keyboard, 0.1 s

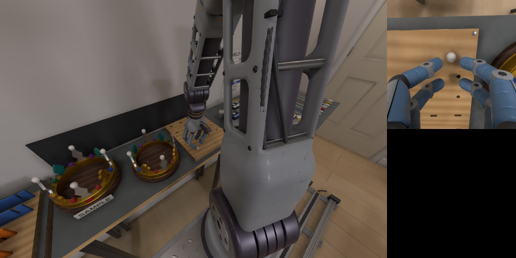R 8 447 431, 0 100 0, -79 0 -61, 24, tips 18 -20 146, 18 20 146, -18 20 146, -18 -20 146. Camera 487, 0 65 76, 100 0 0

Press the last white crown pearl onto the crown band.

> f6
